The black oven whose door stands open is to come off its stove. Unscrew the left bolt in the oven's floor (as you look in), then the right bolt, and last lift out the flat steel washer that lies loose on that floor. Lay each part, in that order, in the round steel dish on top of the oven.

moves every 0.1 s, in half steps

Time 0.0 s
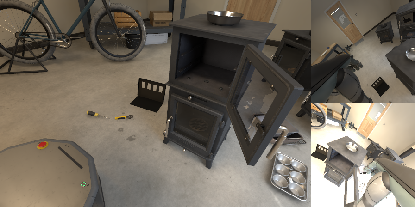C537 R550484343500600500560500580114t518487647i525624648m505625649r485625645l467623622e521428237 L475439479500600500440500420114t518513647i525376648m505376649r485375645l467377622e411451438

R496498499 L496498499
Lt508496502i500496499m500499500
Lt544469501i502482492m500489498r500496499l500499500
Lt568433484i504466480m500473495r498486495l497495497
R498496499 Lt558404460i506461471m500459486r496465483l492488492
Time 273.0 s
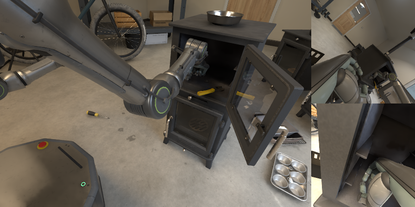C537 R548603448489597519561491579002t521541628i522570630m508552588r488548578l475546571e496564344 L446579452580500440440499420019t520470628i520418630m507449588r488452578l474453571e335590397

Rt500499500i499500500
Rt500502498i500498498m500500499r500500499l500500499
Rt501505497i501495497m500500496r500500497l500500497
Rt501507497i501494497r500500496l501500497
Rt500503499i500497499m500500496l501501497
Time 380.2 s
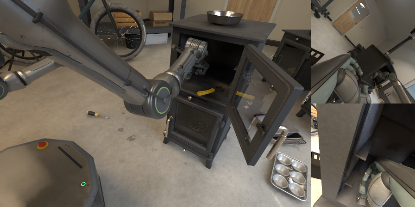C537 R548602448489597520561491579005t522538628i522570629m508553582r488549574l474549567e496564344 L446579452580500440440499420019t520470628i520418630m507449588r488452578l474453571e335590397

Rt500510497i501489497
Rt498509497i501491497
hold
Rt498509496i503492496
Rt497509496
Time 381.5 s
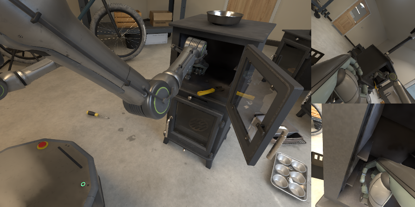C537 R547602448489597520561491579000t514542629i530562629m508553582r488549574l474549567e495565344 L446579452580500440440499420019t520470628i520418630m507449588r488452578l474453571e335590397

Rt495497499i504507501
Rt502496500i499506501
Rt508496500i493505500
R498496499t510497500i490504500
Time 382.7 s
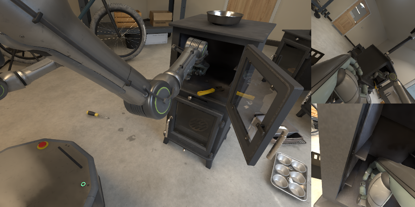C537 R548602448489597520561491579010t520536628i521576630m507552588r488548578l475546571e496564344 L446579452580500440440499420019t520470628i520418630m507449588r488452578l474453571e334590397

hold
Rt500501500i500498500
Rt500505500i500495500
Ri500495500
Ri501494500
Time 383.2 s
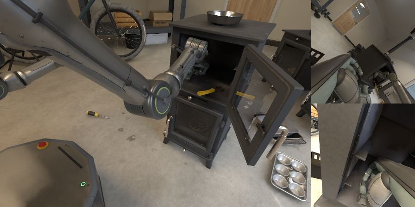C537 R548602448489597520561491579005t520539628i521572630m507552588r488548578l475546571e496564344 L446579452580500440440499420019t520470628i520418630m507449588r488452578l474453571e334590397

Rt500497500i501494500
Ri501494500
Rt500500499i500498498
Rt501504498i501497497m500500498r500500498l500501498
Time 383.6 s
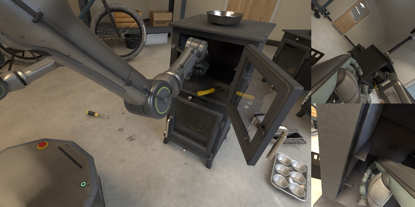C537 R548602448489597520561491579004t520538628i522568630m507552588r488548578l475546571e496564344 L446579452580500440440499420019t520470628i520418630m507449588r488452578l474453571e335590397

Rt501507497i501495496m500500496r500500496l501500497
Rt501507498i501494497l501501497
R498496499i501493497m500500496r500500497l501501497
Rm500500496r500500497l501501497
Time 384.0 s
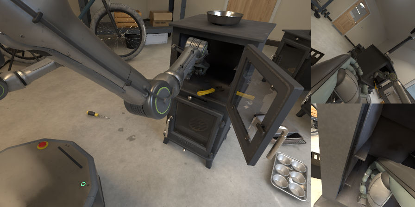C537 R548602448489597520561491579003t520539628i522568630m507552583r488548574l475547567e496564344 L446579452580500440440499420019t520470628i520418630m507449588r488452578l474453571e335590397

Rt501507497m500500496r500500497l501501497
Rm500500496r500501497l500500497
R498498499500500500500m500500496r500501497l500500497
hold
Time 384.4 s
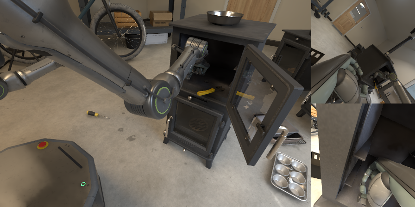C537 R548602448489597520561491579003t520539628i522568630m507552578r488549570l475548563e496564344 L446579452580500440440499420019t520470628i520418630m507449588r488452578l474453571e335590397

Rm500501497r500501497l500501498
hold
hold
Rm500501499r499501498l500501499
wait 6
Rt501504498i501496498m500500501r500500501l500500501
Rt500498500i500504500m500500503r500499502l500499502
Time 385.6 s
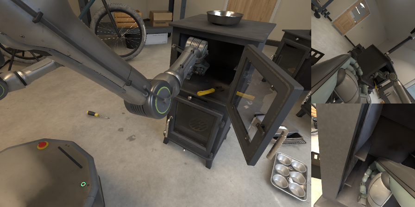C537 R548602448489597520561491579004t520539628i522568630m507554575r488550567l474549561e496564344 L446579452580500440440499420019t520470628i520418630m507449588r488452578l474453571e335590397

Rt500497500i500505500r500499503l500499503
Rm500500503r500499503
Rt501498500i499502500m500500503l501500502
Rr500500502
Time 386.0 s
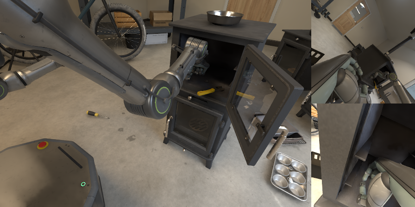C537 R548602448489597520561491579009t521537628i522573630m507554579r488549571l474548564e496564344 L446579452580500440440499420019t520470628i520418630m507449588r488452578l474453571e334590397

Ri499499500m500500502l501500502
Rt501502499i501496499r500500502
Rt500507498i501491498m500500501
Rt501511497i502489497m500500501
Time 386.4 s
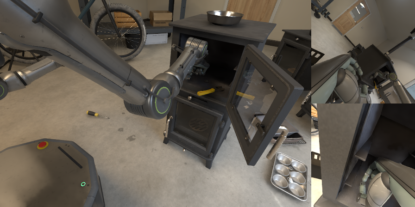C537 R548602448489597520561491579002t522541626i522568629m507554581r488549573l474548566e496564344 L446579452580500440440499420019t520470628i520418630m507449588r488452578l474453571e334590397

Rt498509498i501491497
Rm500500501
Ri502492496m500500501r500500501l500500501
Rt497507498i503491496
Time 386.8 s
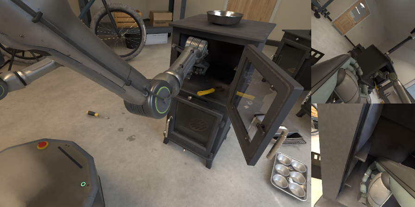C537 R548601448489597520561491579001t520542627i523568630m508553582r488549573l474548566e496564344 L446579452580500440440499420019t520470628i520418630m507449588r488452578l474453571e335590397

Rt497508497
Rt497508497i503490496m500500501
Rt497509497
hold
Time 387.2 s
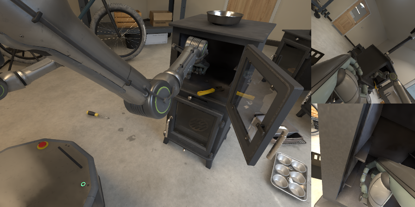C537 R548601448489597520561491579000t516542628i528565630m507554583r488549574l474548567e496564344 L446579452580500440440499420019t520470628i520418630m507449588r488452578l474453571e335590397

Rt498510497i499491496
Rt495501500i503499499
Rt493498500i504502500
Rt494497500i503504500
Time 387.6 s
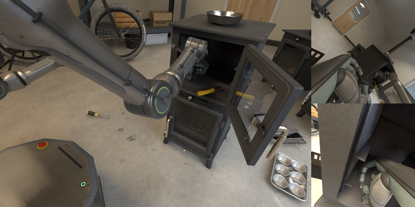C537 R548601448489597520561491579000t510543627i532565630m507554583r488549574l474548567e496564344 L446579452580500440440499420019t520470628i520418630m507449588r488452578l474453571e335590397

Rt499495500i501505500
Rt505494501i495506500
Rt510494501i491505500
Rt511497500i490503500
